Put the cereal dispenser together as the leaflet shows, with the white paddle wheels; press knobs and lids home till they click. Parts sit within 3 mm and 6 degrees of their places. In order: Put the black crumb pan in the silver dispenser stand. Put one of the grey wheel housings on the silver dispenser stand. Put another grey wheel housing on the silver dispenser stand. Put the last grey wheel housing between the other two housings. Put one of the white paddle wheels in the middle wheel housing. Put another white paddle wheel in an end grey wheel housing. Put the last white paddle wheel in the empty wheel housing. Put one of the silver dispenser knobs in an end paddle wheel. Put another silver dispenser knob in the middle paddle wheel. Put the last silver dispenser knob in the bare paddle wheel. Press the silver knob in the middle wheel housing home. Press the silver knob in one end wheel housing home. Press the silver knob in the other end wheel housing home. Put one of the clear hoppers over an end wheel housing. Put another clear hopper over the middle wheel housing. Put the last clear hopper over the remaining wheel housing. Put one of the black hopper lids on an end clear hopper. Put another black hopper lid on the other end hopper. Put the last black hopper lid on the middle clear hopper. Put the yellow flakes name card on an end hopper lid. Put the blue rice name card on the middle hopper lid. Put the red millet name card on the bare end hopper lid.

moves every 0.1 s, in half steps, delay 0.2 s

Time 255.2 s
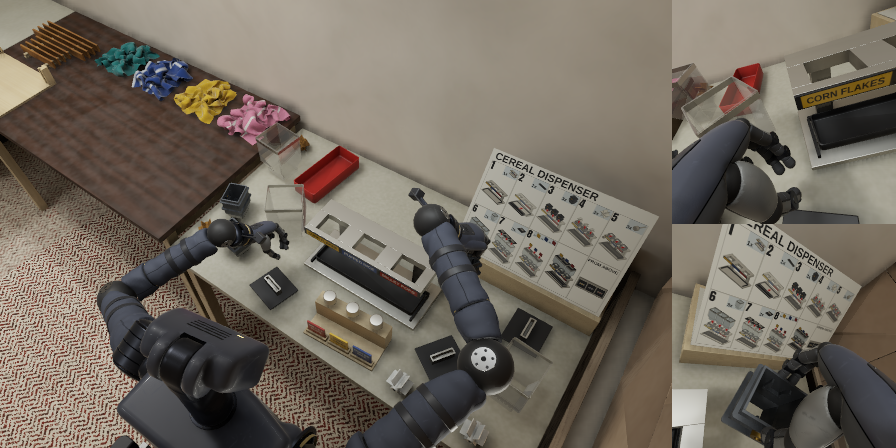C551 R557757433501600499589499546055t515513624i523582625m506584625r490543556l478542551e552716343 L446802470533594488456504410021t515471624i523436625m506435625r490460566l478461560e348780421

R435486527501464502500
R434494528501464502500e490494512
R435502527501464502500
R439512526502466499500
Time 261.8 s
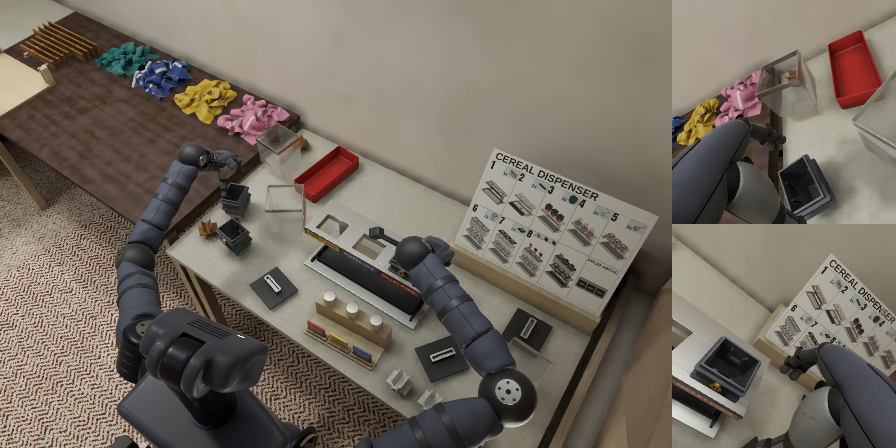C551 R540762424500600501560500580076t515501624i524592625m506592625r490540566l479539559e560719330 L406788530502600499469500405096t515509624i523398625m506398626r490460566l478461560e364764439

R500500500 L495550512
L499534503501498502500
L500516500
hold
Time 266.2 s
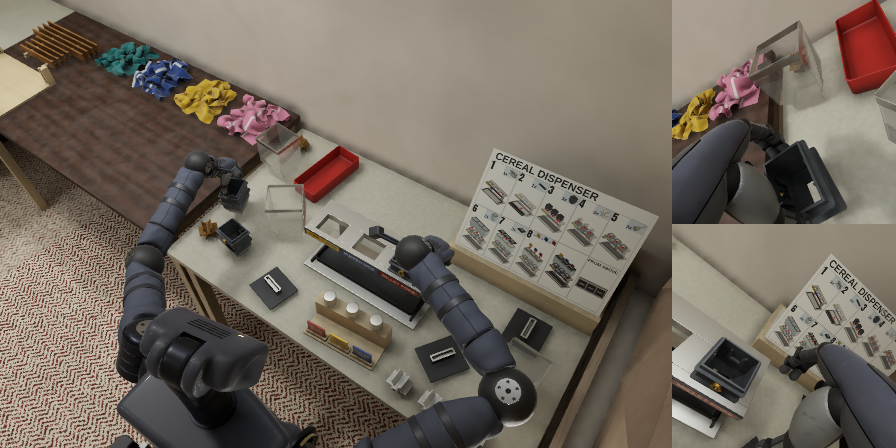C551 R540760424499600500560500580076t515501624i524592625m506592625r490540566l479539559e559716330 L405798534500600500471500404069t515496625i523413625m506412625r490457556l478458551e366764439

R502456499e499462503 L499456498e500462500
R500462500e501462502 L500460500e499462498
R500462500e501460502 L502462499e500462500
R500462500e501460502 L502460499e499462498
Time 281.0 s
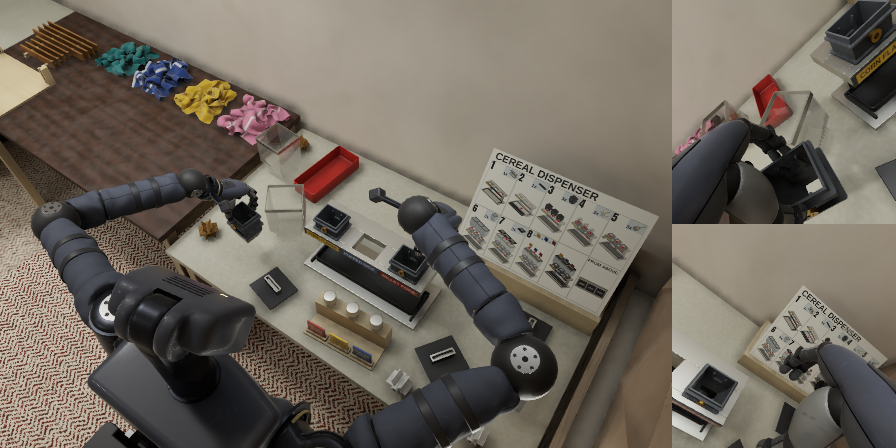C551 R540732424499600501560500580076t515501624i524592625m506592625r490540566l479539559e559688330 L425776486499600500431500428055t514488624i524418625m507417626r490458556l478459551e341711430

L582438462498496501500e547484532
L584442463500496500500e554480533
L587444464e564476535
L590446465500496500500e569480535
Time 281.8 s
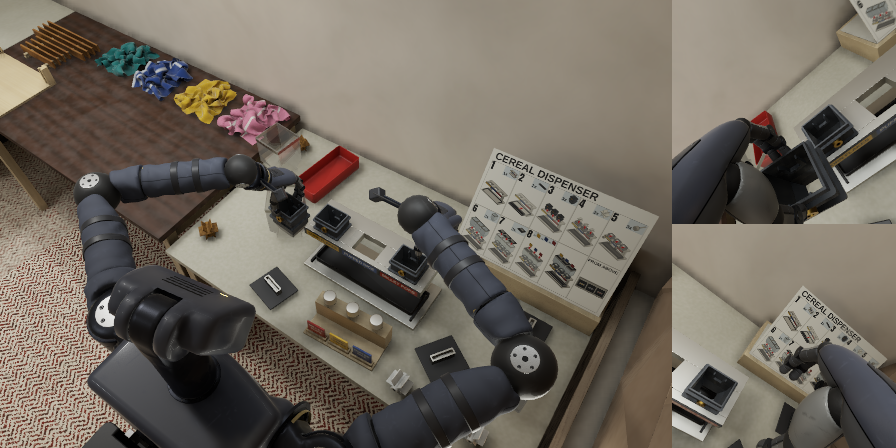C551 R540732424500600501560500580076t515501624i524592625m506592625r490540566l479539559e559688330 L464751470499600500435499424055t515488624i524418626m507417626r490457556l478458551e368702444

L605480477502496499500
L604496480502496499500
L605510482501496497500
L600530486
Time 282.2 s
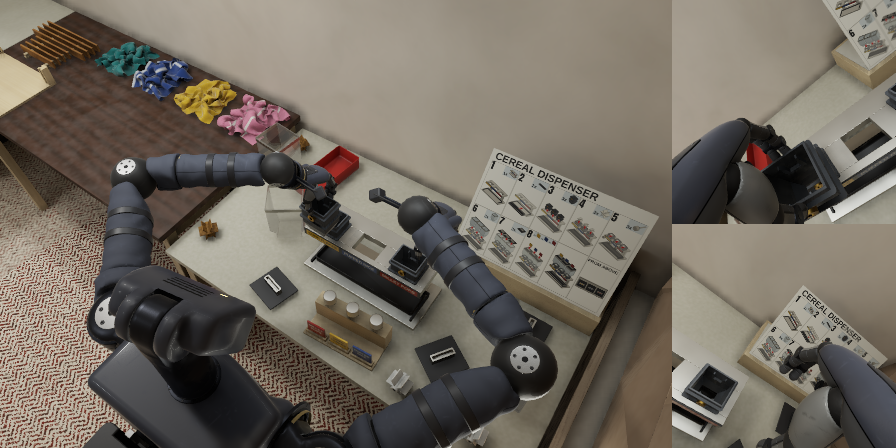C551 R540732424499600501560500580076t515501624i524592625m506592625r490540566l479539559e559689330 L486746465499600501437500422055t515488625i524418626m507417626r490457556l478458551e390699447

L591546491501498497500e592516492
L569564495
L548570498502498499500
L522566500500498500500
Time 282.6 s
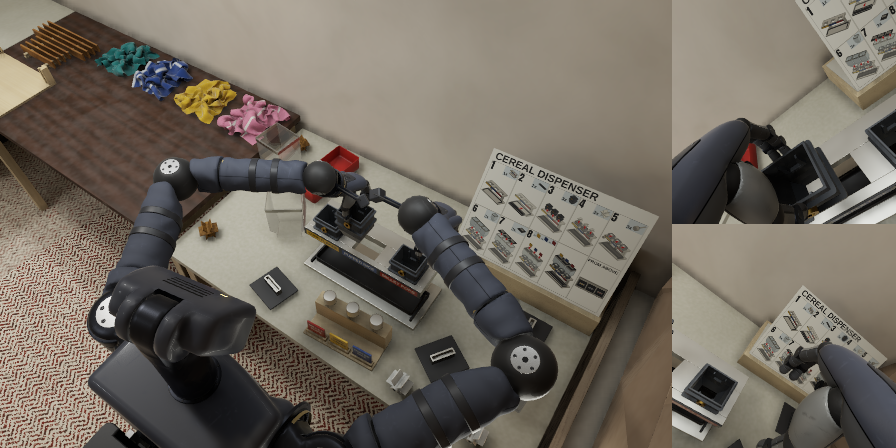C551 R540732424499600501560500580076t515501624i524592625m506592625r490540566l479539559e559688330 L506756462500600501439501421055t515488625i524418626m507417626r490457556l478458551e409703446

L506550499
L498526501
L497508499
hold
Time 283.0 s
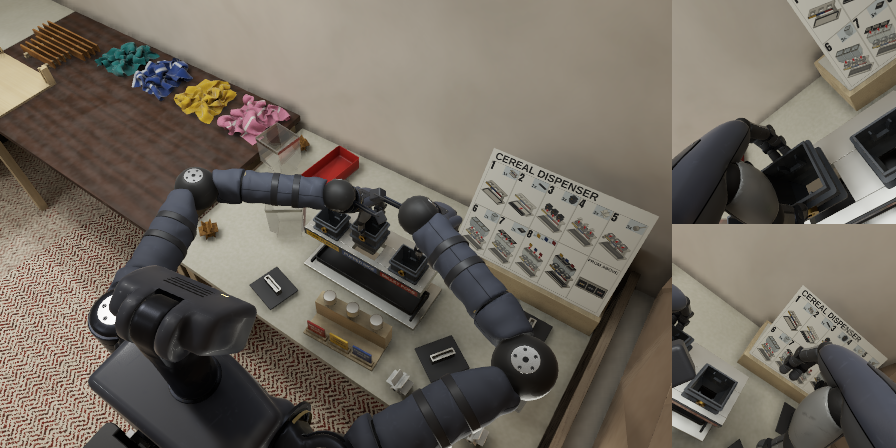C551 R540732424499600501560500580076t515501624i524592625m506592625r490540566l479539559e559689330 L509766462500600500439500420055t515488625i524418626m507417626r490457556l478458551e413709446

hold
hold
L500504500
L499508498
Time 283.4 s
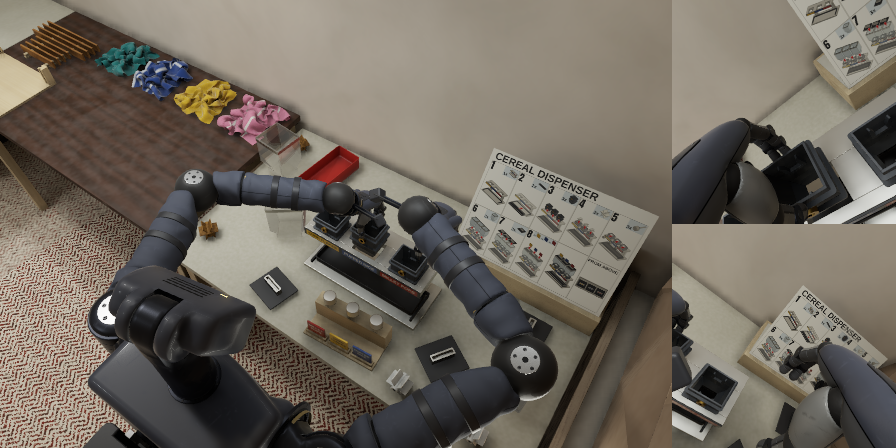C551 R540732424499600501560500580076t515501624i524592625m506592625r490540566l479539559e559689330 L509767462500600501439501420055t515488625i524418626m507417626r490457556l478458551e413709446

L498510496
L496508497
L497508499
L499508498
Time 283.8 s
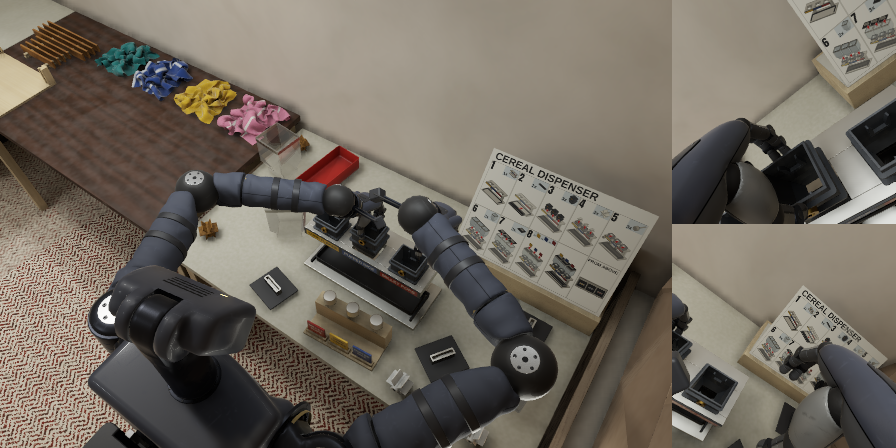C551 R540732424499600501560500580076t515501624i524592625m506592625r490540566l479539559e559689330 L509769462500600501439501420055t515488625i524418626m507417626r490457556l478458551e413710446

L499510498
L499510498
L500510500
L500510500
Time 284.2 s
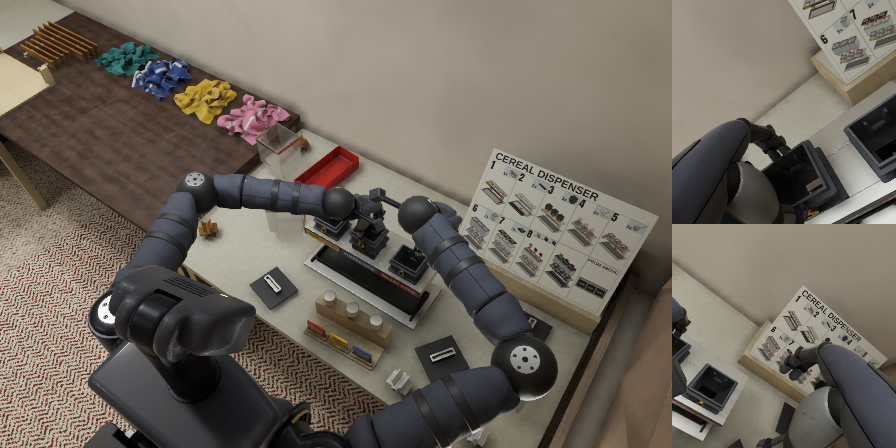C551 R540732424499600501560500580076t515501624i524592625m506592625r490540566l479539559e559689330 L508771462500600501440501420055t515488625i524418626m507417626r490457556l478458551e413711446

L499510498
L500510500e502500499
L500510500e502500499
L500508500e500498500
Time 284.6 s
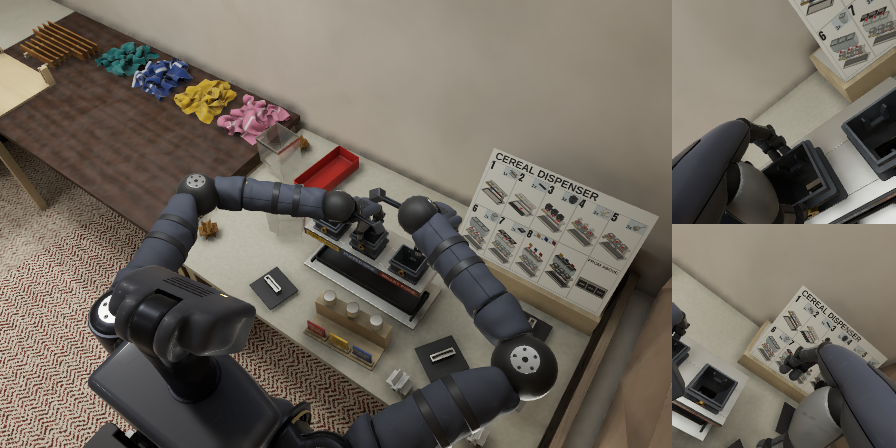C551 R540732424499600501560500580076t515501624i524592625m506592625r490540566l479539559e559688330 L509773462500600501439500420055t515488625i524418626m507417626r490457556l478458551e413712446

L500510500e500504500
L500508500
L500510500
L499510498
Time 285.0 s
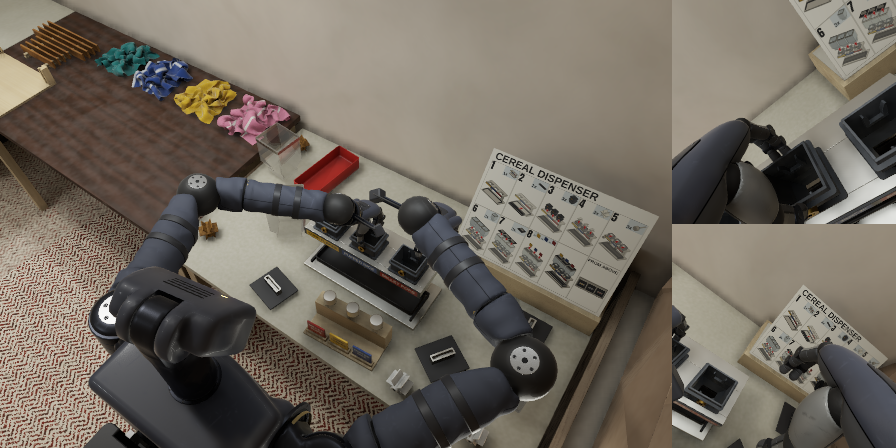C551 R540732424499600501560500580076t515501624i524592625m506592625r490540566l479539559e559689330 L509775462500600501439501420055t515488625i524418626m507417626r490457556l478458551e413713445

L499510498
L500508500
L500506500
hold
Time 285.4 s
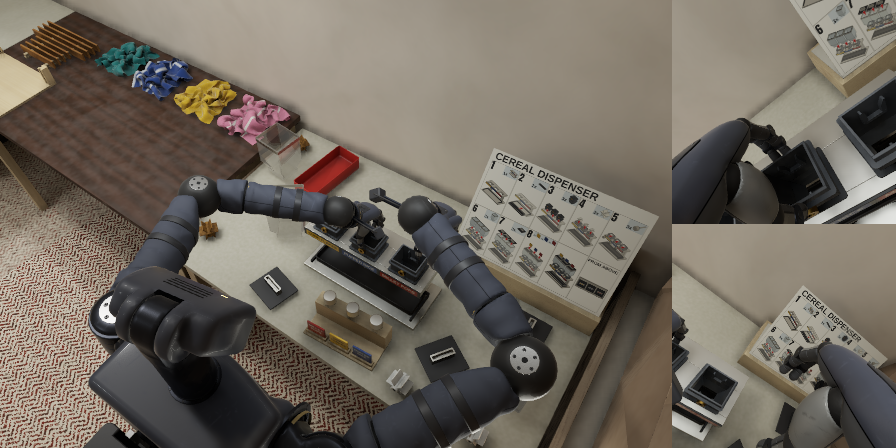C551 R540732424499600501560500580076t515501624i524592625m506592625r490540566l479539559e559689330 L509777462500600501439501420055t515488625i524418626m507417626r490457556l478458551e413714445

Lt501478496
hold
Lt501483498i499508499m499510498
Lt500494500i500503500m500503500
L500506500t500501500i500499500m500499500
L498504501t500502500i500498500m500498500
Lt500503500i500497500m500496500
L500502500t500504500i500496500m500495500
Lt500510500i500490500m500490500r500500503l500502504
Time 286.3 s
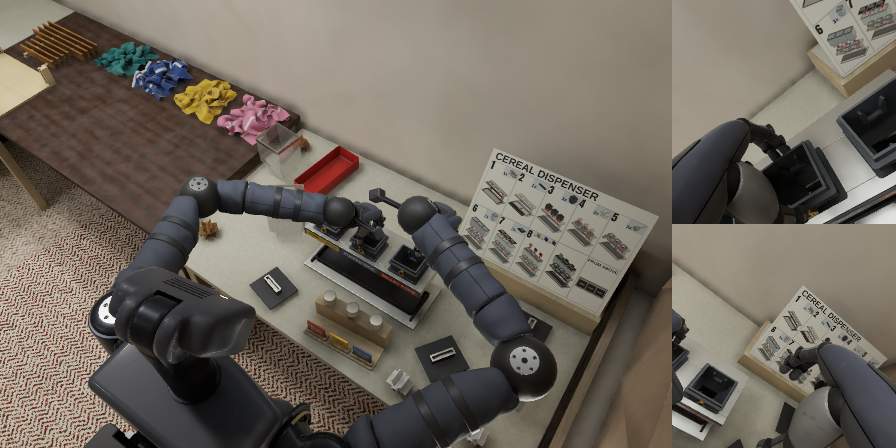C551 R540732424499600501560500580076t515501624i524592625m506592625r490540566l479539559e559689330 L509778462500600501439501420061t515491624i524415625m506414625r490457556l478458551e413714445

Lt500511500i500490500m500493500r500501504l500501503
Lt500506500i500495500m500497500r500502507l501502506
L499496498t500501500i500501500
L499478498t500498500r500499503l500500503
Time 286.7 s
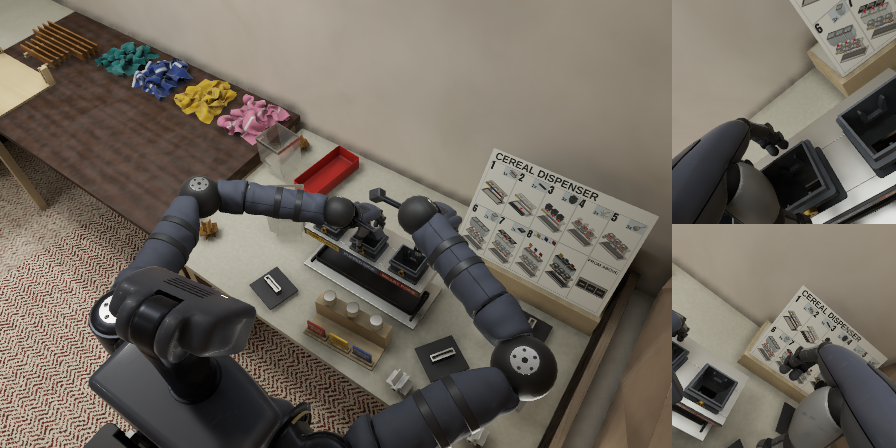C551 R540732424499600501560500580076t515501624i524592625m506592625r490540566l479539559e559689330 L509778462500600501439501420079t515501624i524406626m506407625r490459562l479460556e414714445

L500452500r500500502l500500502
L501424502r500500502l500500502
L500410500e494448501
L499418498r500501501
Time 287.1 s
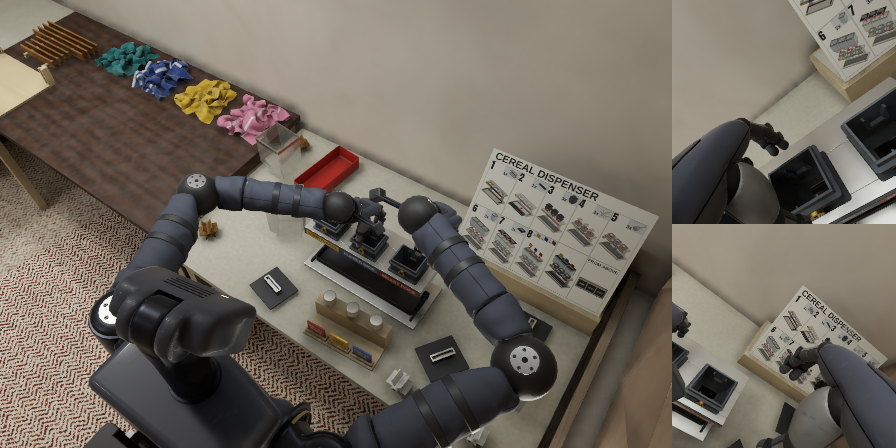C551 R540732424499600501560500580076t515501624i524592625m506592625r490540566l479539559e559689330 L509769462500600501440501420077t515499624i524408626m506407626r490459565l478461559e413710446

L499440498
L498468501
hold
hold
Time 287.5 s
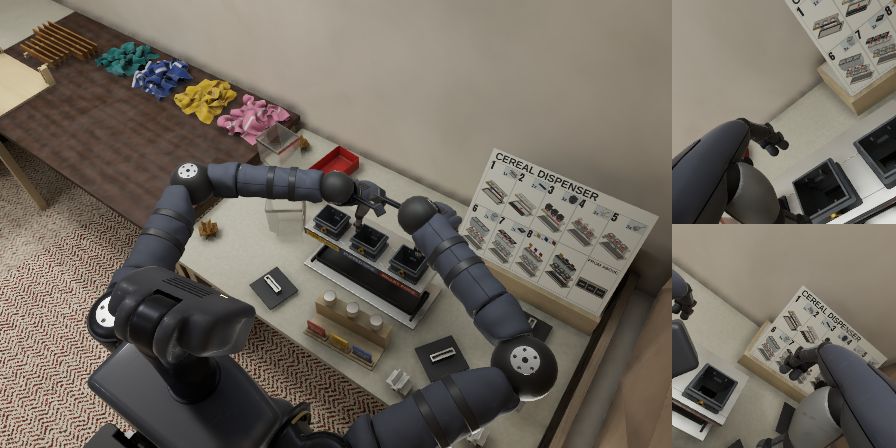C551 R540732424499600501560500580076t515501624i524592625m506592625r490540566l479539559e559689330 L508755462500600501439501420076t515499624i524408626m506407626r490460566l478461559e412703446

hold
hold
B499500508
B497500522
R496500502 B494500538
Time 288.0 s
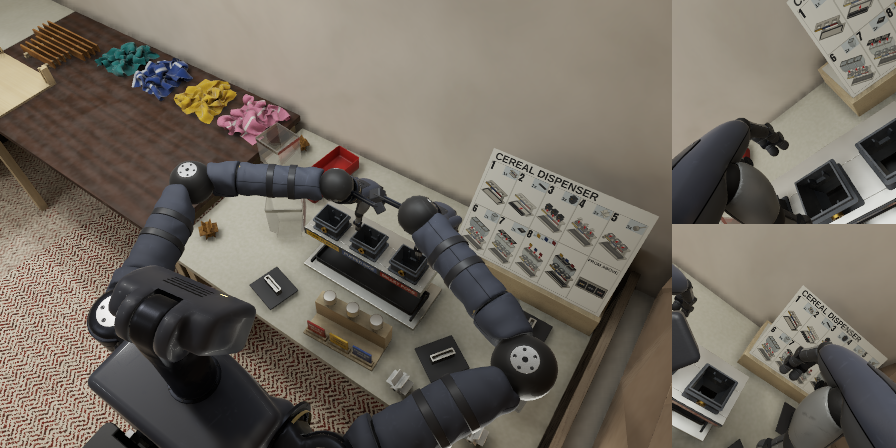C551 R539732424499600501560500580076t515501624i524592625m506592625r490540566l479539559e559689331 L508755462500600501440501420076t515499624i524408626m506407626r490460566l478461559e411703445

B492500551
R492498501 L492498501 B491499562
R494498500 L494498500 B490499569
B489499572
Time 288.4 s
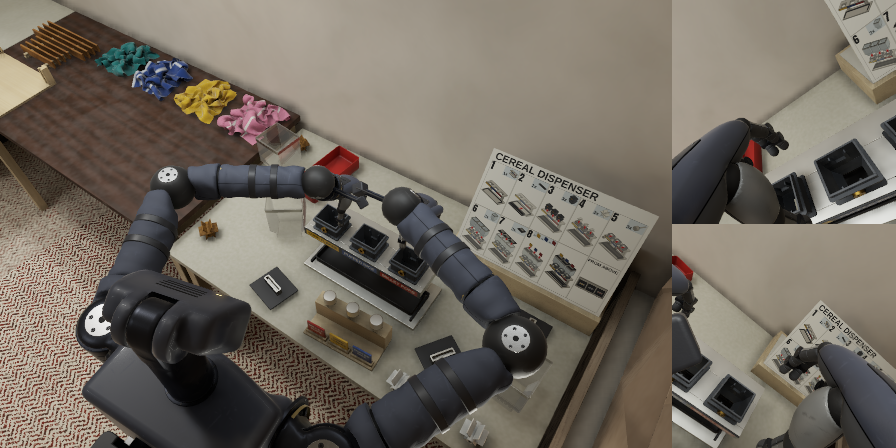C551 R525732435499600501550500587076t515501624i524592625m506592625r490540566l479539559e555689347 L489755468500600501450500414076t515499624i524408626m506407626r490460566l478461559e392703439

B489499571
B489499568
B490499561
B492500551
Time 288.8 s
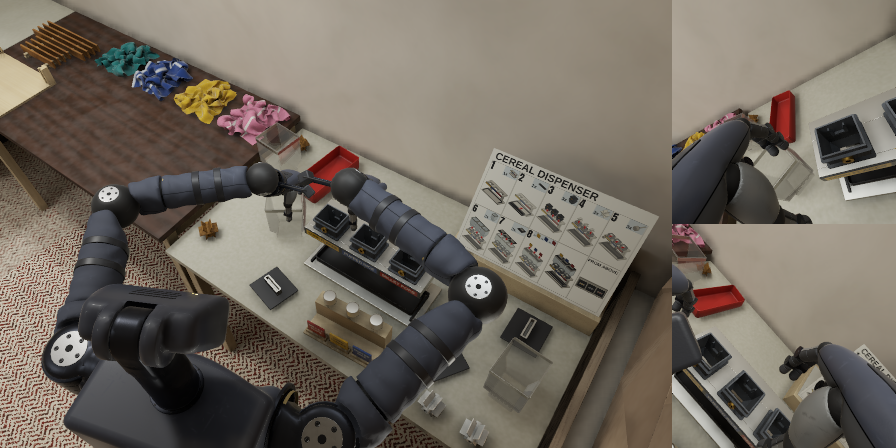C551 R495732449499600500531500595076t515501624i524592625m506592625r490540566l479539559e543689369 L453755474500600501469501405076t515499624i524408626m506407626r490460566l478461559e365703424

B495500537
R506500500 B497500522
R508502500500500500500 L506502502
L508500500
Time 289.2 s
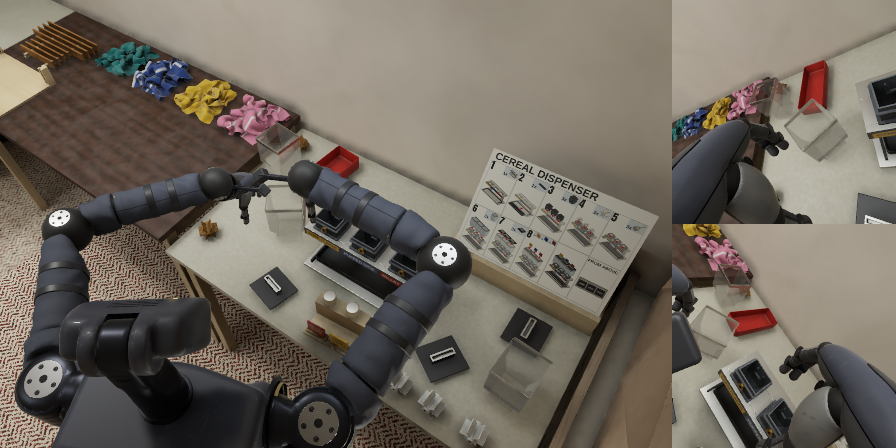C551 R474732454500600500517500599076t515501624i524592625m506592625r490540566l479539559e535688380 L430755473500600501483501402076t515499624i524408626m506407626r490460566l478461559e351703414

hold
hold
R498498500
hold
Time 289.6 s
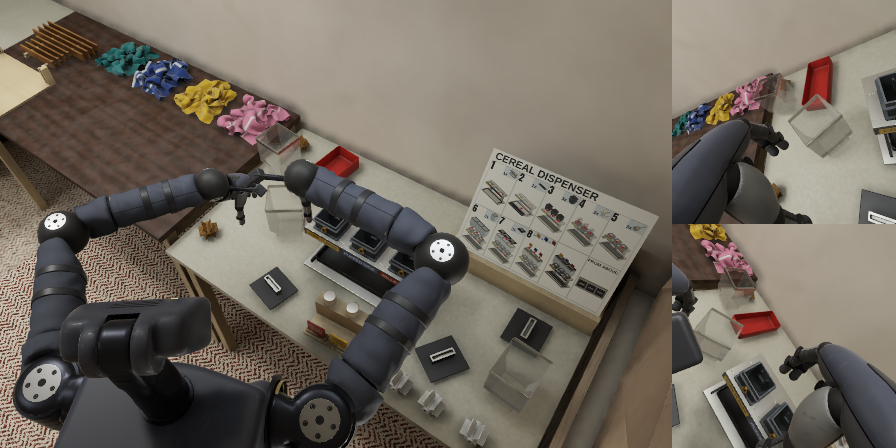C551 R475732454499600500517500599076t515501624i524592625m506592625r490540566l479539559e535689380 L430755473500600501483501401076t515499624i524408626m506407626r490460566l478461559e352703414

hold
L500500500
hold
hold
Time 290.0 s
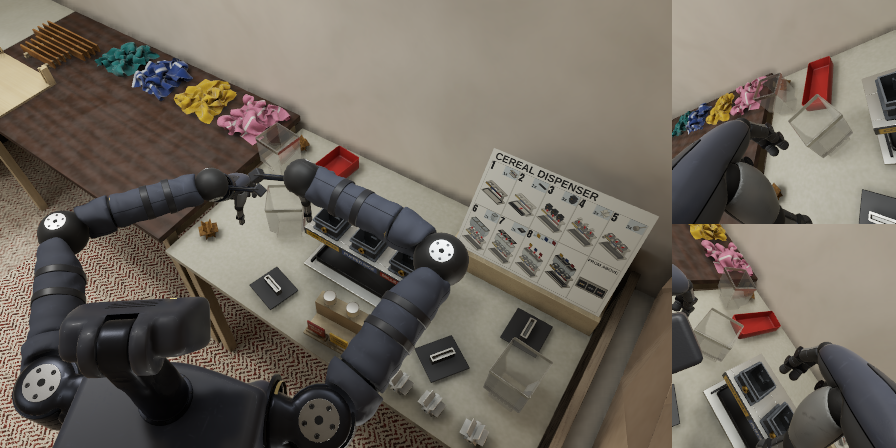C551 R475732454500600500517500599076t515501624i524592625m506592625r490540566l479539559e535689379 L430755473500600501483501401076t515499624i524408626m506407626r490460566l478461559e352703414

Re500506502
Re502532508
Re502558514
Re500572516
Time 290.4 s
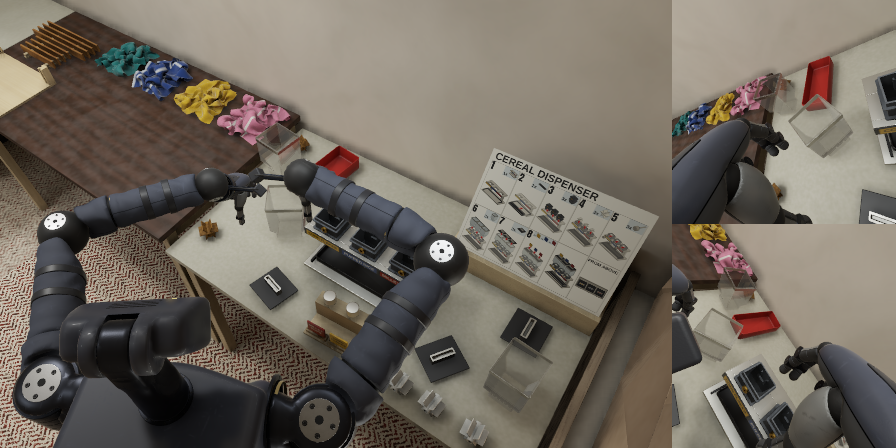C551 R474732454500600500516500599076t515501624i524592625m506592625r490540566l479539559e536691380 L429755473500600501483501401076t515499624i524408626m506407626r490460566l478461559e352703414

Re492572518
Re488572516 Le500500500
Re482572516 Le500502500
Re480570514
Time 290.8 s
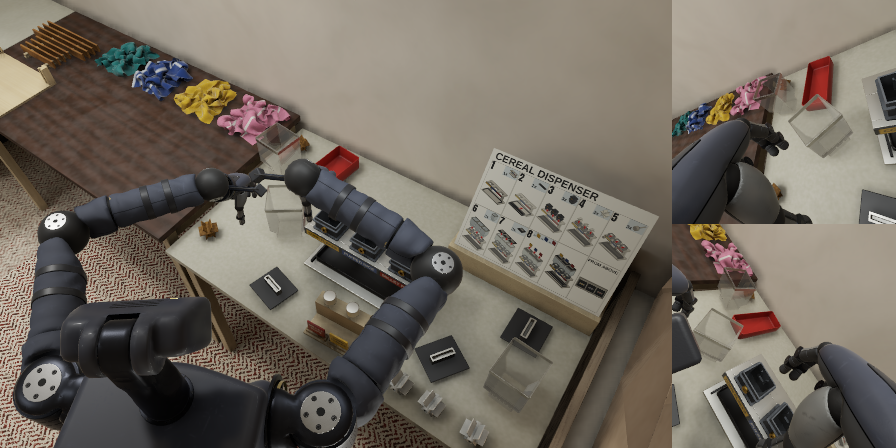C551 R475732454499600500517500599076t515501624i524592625m506592625r490540566l479539559e534707384 L430755473500600501483501401076t515499624i524408626m506407626r490460566l478461559e351703414

Re472566515
Re466568515
Re462566513
Re458564511
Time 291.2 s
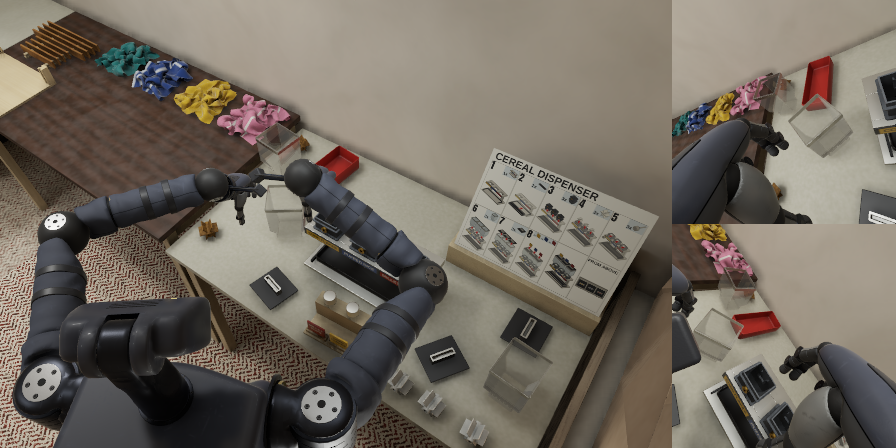C551 R475732454499600500517500599076t515501624i524592625m506592625r490540566l479539559e529721387 L430755473500600501483501401076t515499624i524408626m506407626r490460566l478461559e351704414

Re452560511
Re446558511
Re448550509
hold
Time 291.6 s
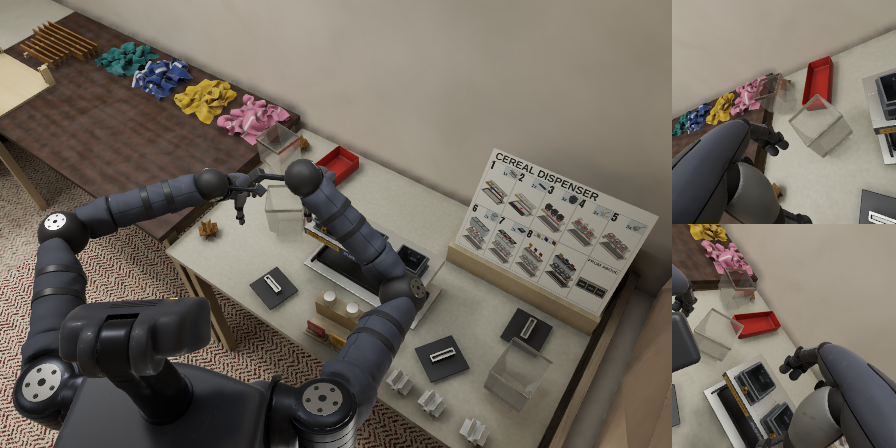C551 R475732454499600500517500599076t515501624i524592625m506592625r490540566l479539559e519735389 L430755473500600501483501401076t515499624i524408626m506407626r490460566l478461559e351703414

hold
hold
hold
hold
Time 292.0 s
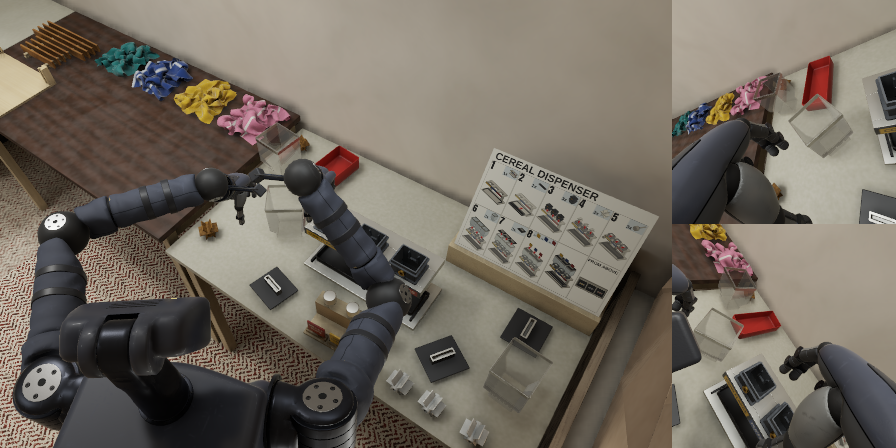C551 R475732454499600500517500599076t515501624i524592625m506592625r490540566l479539559e515738390 L430755473500600501483501401076t515499624i524408626m506407626r490460566l478461559e351704414

R510508486498496498500t500507500i500493500m500493500
R525518473496490498500t500512500i500488500m500488500e545500477
R541530453492484498500t500512500i500488500m500488500e579494458
R553540439490480496500t500511500i500488500m500488500e599486440
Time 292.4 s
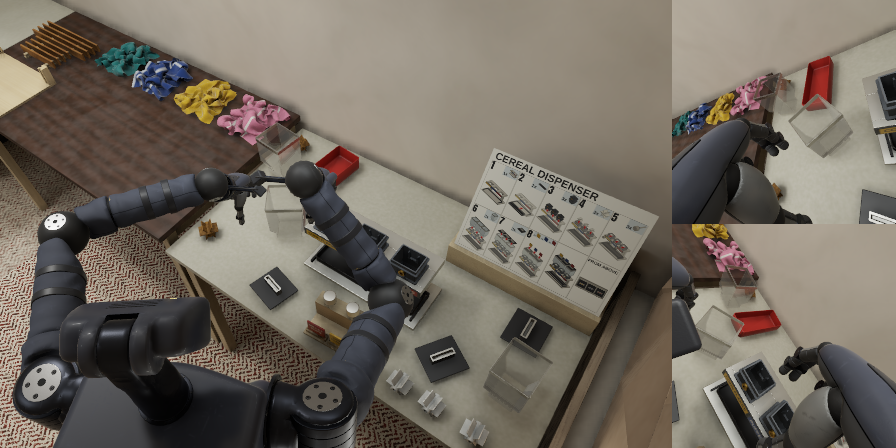C551 R478735450501600498512501599059t515509624i524583625m506584625r490540566l479539559e519738387 L429755473500600501483501401076t515499624i524408626m506407626r490460566l478461559e351703414

R558546429490478496500t500510500i500488500m500488500e606480426
R560546427488478496500t500509500i500488500m500488500e604474416
R560548425488478496500t500509500i500495500m500494500e586488412
R560548425488476496500t501503499i500497499m500497499e568500412
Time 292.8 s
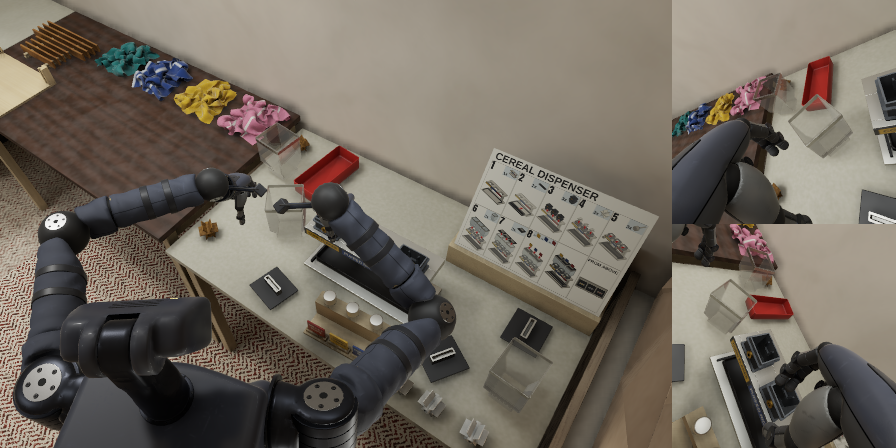C551 R489743437505600492498508600035t515520624i524570626m506571626r490540566l479539559e541734372 L430755473500600501483501401076t515499624i524408626m506407626r490460566l478461559e351703414

R560548427488476496500t502518495i499489497m500490496r500500498l500501498
R560546427488476496500t500502500i500499500m500498500r500500501l500501500
R560546427488476496500t501515496i499494499m500493498r500500499l500500499
R560548427488476496500t499494502i500505501m500505502r500500501l500500501
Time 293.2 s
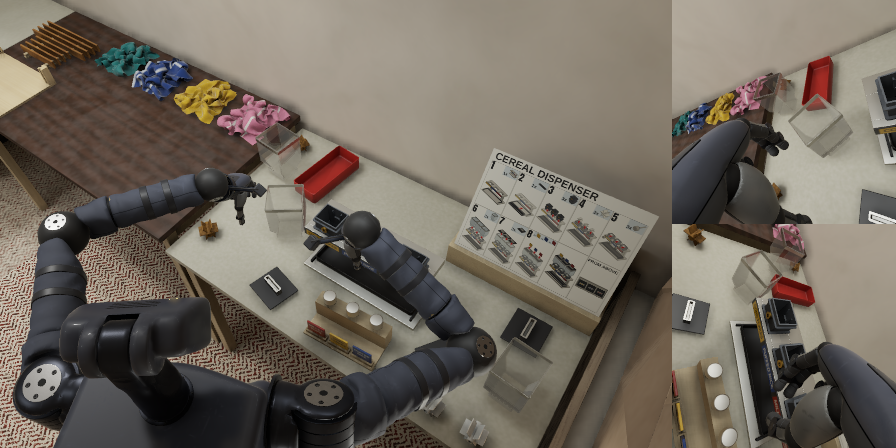C551 R502754421510598485481516597014t516533622i523562624m506562623r490540565l478539558e554734353 L430755473500600501483500401076t515499624i524408626m506407626r490460566l478461559e351704414

R560548427488476496500m500504501
R560548427488478496500
R560548427488478496500
R560548427488476496500
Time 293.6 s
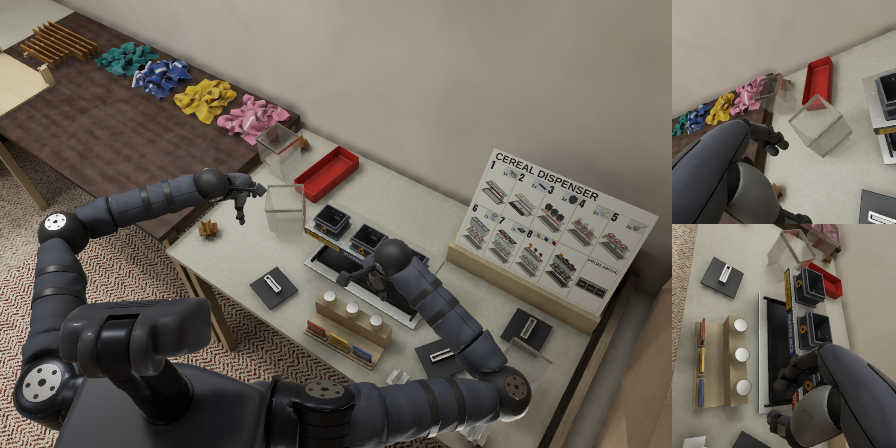C551 R517765403518596479463526589024t515527624i523567625m506567625r490540566l478539559e563727330 L430755473500600501483501401076t515499624i524408626m506407626r490460566l478461559e351704414

R558548427490476496500
R558548427490476496500
R560548427490478496500
R560550427488478496500
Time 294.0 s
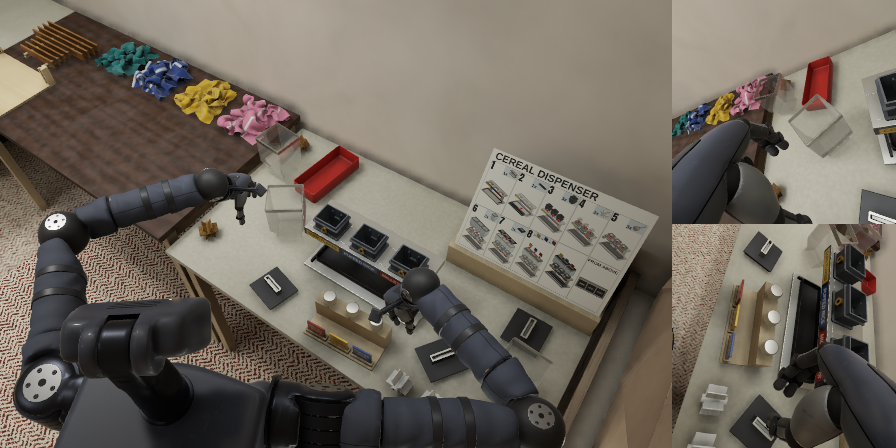C551 R530776387525594475449534579025t515527624i523567625m506567625r490540566l478539559e565709312 L430755473500600501483501401076t515499624i524408626m506407626r490460566l478461559e351704414

R560550427488476496500
R558552429490476496500
R558552429490478494500
R558554429490478494500
